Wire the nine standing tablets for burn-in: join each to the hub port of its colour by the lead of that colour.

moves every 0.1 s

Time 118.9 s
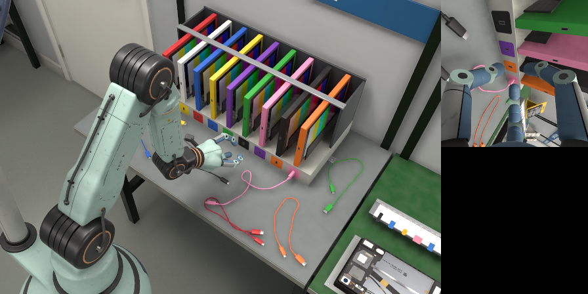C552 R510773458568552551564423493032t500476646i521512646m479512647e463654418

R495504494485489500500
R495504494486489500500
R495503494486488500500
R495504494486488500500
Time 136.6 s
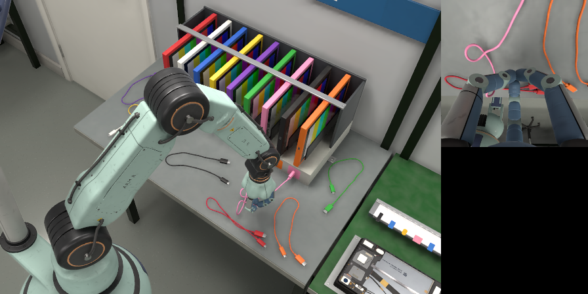C552 R528789421500600500545500411003t500495644i506505645m487508645e482656400

R505520496500491500500
R503514497500494500500
R502507499t500502499i495495496m506496497
Rt500501500i497496498m504497498
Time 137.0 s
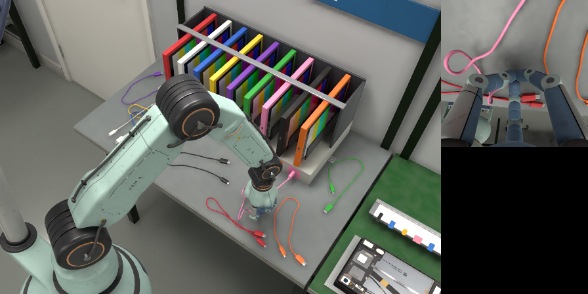C552 R530796420500600500554500416003t500495644i506505645m487508645e486660401

hold
R499500500t500502499i496497497
Rt500502499i496497497
R500501500t500497500i501500499m501500499
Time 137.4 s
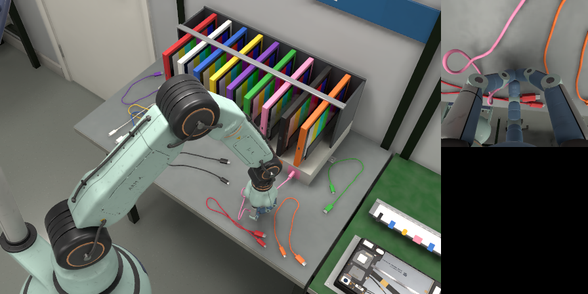C552 R530796420500600500554500416003t500494645i507505645m487507645e486660401

Rt500487501i509504501m496503500
Rt500482501i515508501m492505501
Rt500484502m491505502
R500498500t500491501i509505501
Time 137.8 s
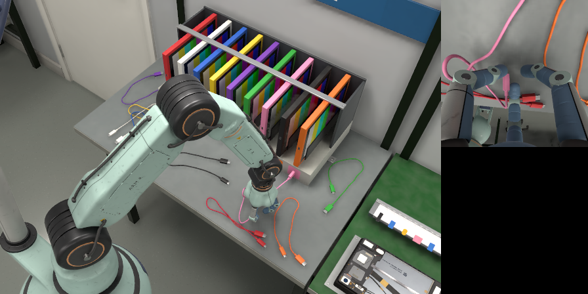C552 R530796420500600500554500416028t500478646i518511646m481511646e487660401

R500497500
R500496500m499501500
R500495500
R500494500
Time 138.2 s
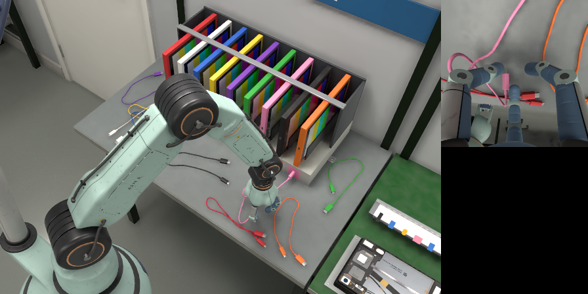C552 R530794420500600500554500416035t500474647i522513646m478513647e486659400

R500495500
hold
hold
hold
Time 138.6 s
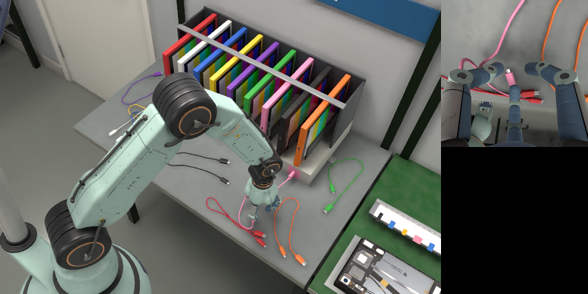C552 R530793420500600500554500416035t500474647i522513646m478513647e485658400

hold
hold
hold
R499500499500507500500
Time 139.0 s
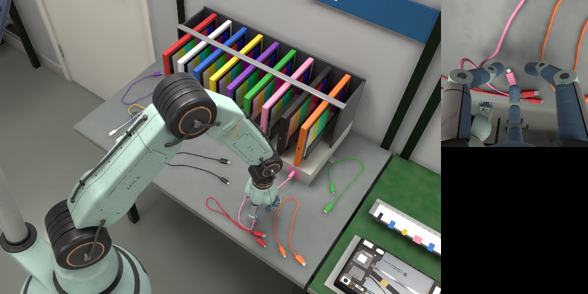C552 R530793420500600500553500415035t500474647i522513646m478513647e485659400

R497500498500514500500
R496500497500517500500
R497500497500517500500
R497500498500517500500
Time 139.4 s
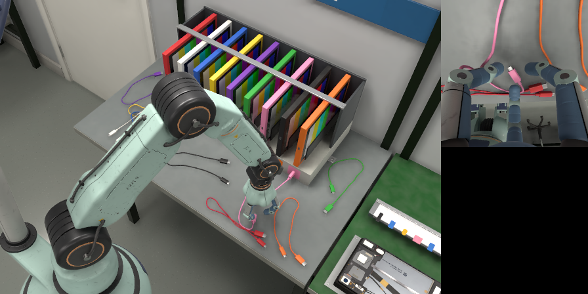C552 R528793419500600500530500405035t500474647i522513646m478513647e485658400

R497501498500517500500
R497501497500517500500
R497500497500517500500
R497500497500517500500
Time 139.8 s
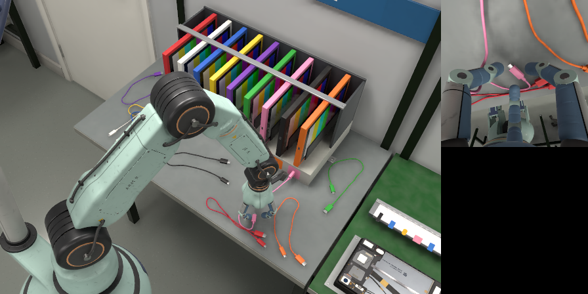C552 R527793418500600500504500400035t500474647i522513646m478513647e484657399

R497500497500517500500
R497500498500517500500
R497500498500515500500
R498501499500509500500
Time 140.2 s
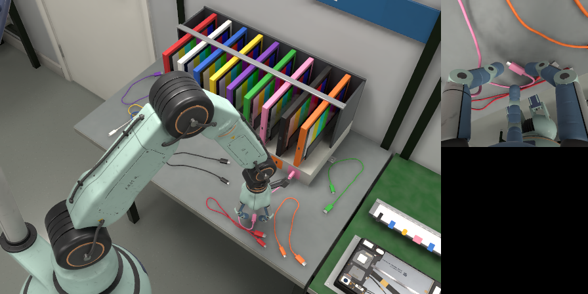C552 R526793417500600500481500402035t500474647i522513646m478513647e484657399

hold
R500500500500501500500
hold
hold
Rt500499500i502501500m499501500
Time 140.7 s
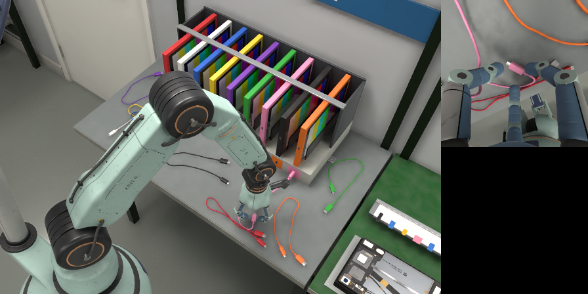C552 R526793417500600500479500402035t500474647i522513646m478513647e484657399

R501502499
R501504498500501500500t500499500
R501505498m499500500
R500506499
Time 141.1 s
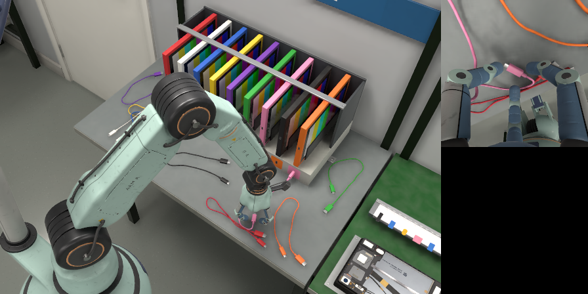C552 R526795416500600500478500402038t500473647i524514647m477514647e485657399

R500506500
R500506500
R501505500
R500503500
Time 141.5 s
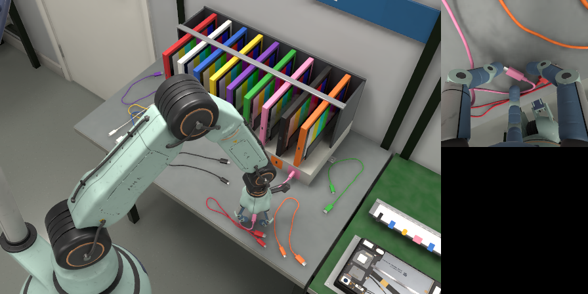C552 R526797416500600500478500402038t500473647i524514647m476514647e486659400

R500502500
R500503500
R500503500
R500503500
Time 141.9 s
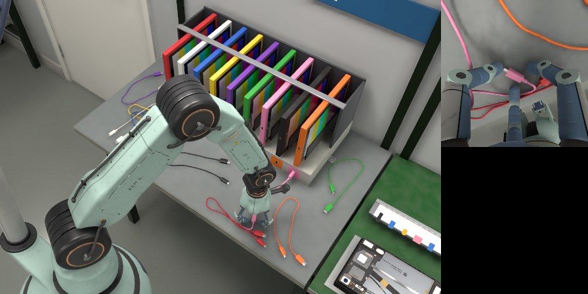C552 R526798416500600500478500402038t500473647i524514647m476514647e486660400

R500502500
R500500500
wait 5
Rt500505500i496498500m504498500
hold
Rt500506500i496498500m505497500
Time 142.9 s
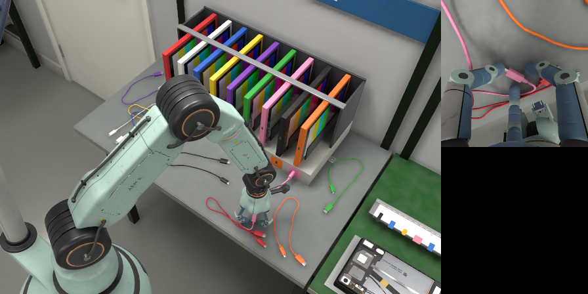C552 R526798416500600500478500402033t500477647i521513647m478512647e487660400

Rt500506500i496497500m505497500
Rt500506500i496497500m504497500
Rt500506500i496497500m505497500
Rt500506500i496498500m505497500
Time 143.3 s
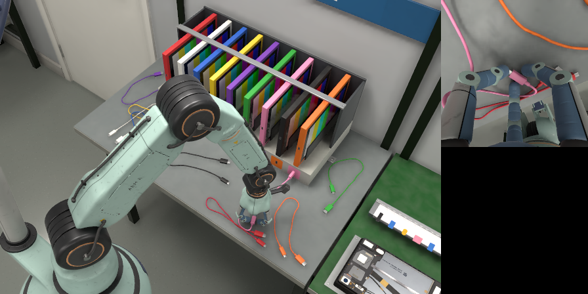C552 R526798416500600500478500402021t500483647i517510647m483509647e487660400

Rt500506500i496498500m505497500
Rt500501500i495498500m505497500
Ri495498500m505497499
Ri495497500m501499499
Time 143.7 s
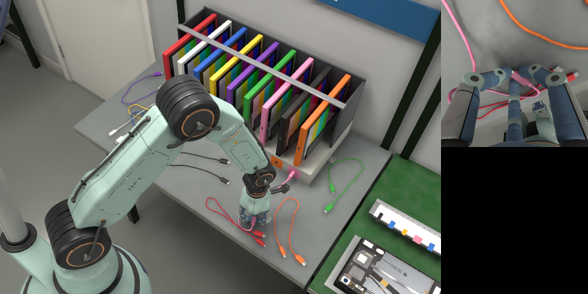C552 R526798416500600500478500402013t500486647i513508647m487507647e486660400

Rt500507498i495497497m507497497
Rt500512495i489494493m513493493
Rt500515493i484491489m518490489
hold
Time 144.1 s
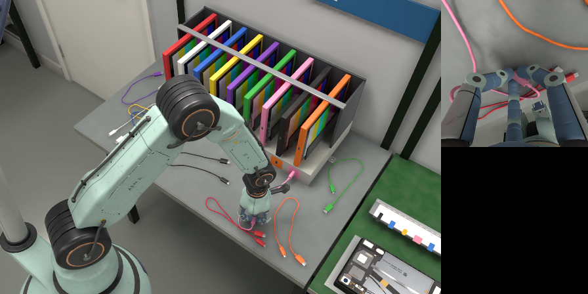C552 R526798416500600500478500402007t500491646i512506646m488505646e486660400

Rm517492490
Rt500510494i485493491
R500501500m517493490
hold
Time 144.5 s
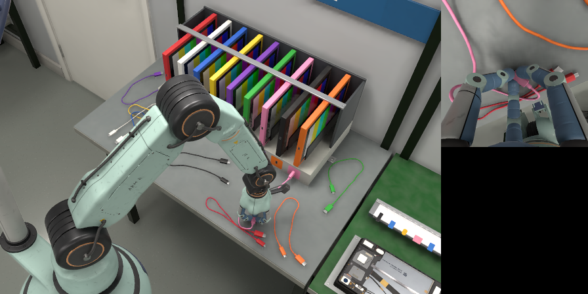C552 R526798416500600500478500402006t500492645i512505646m488505646e487660400

hold
hold
hold
R500496500i484494491m517493490
R500491500
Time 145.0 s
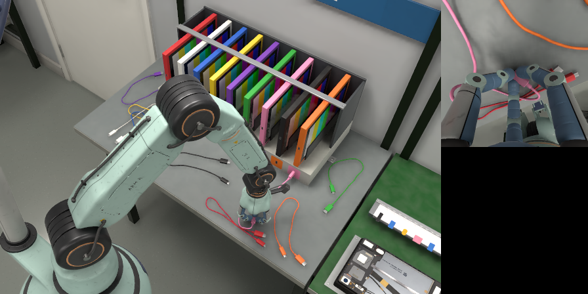C552 R526798416500600500478500402006t500492645i512505646m489505646e486660400

R502487502500503500500
R505485504500507500500
R509487507500510500500
R510493509500512500500
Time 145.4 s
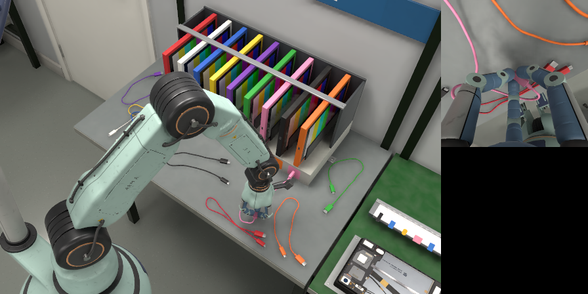C552 R528792418500600500470500405006t500492645i512505646m489505646e484657399

R511499509500513500500
R510504508501512500500
R509508507501511500500
R507511506500508500500t500509495i484495491m518494490
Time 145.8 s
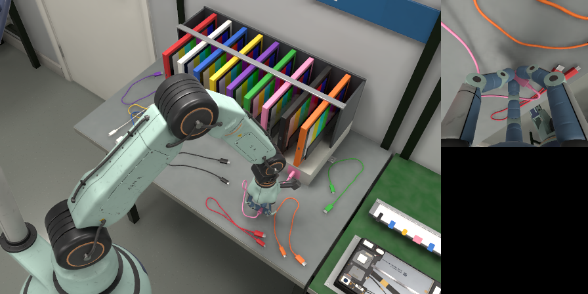C552 R532793422500600500453500412006t500492645i512505646m489505646e486660400

R503511504500504500500
R501508501
R500506500i483495491
R500505500
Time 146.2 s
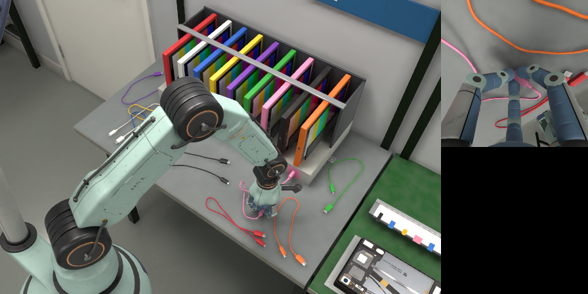C552 R533797422500600500450500414006t500492645i512506646m489506646e488663402

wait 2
Ri483495491
hold
Rt500507497i487496494m514495493
Rt500502499i495499498m505498498
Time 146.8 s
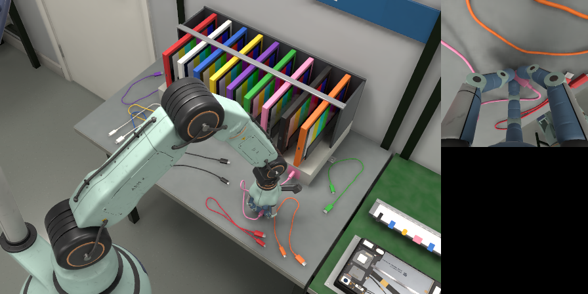C552 R533798423500600500450500414006t500492645i512506646m489506646e489663402

Rt500499500i501500500m499500500
Rt500497500i503501500m497501500
Rt500495499i504502499m496502499
Rt500486500i510507499m491506499
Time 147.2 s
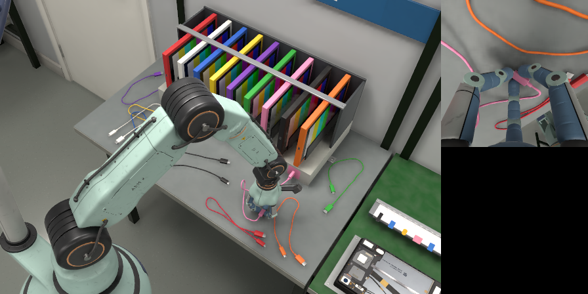C552 R533798423500600500450500414013t500489645i514507646m486507646e489663402

Rt500487501i508506500m493505500
Rt500491501i505504501
Ri501501501
hold
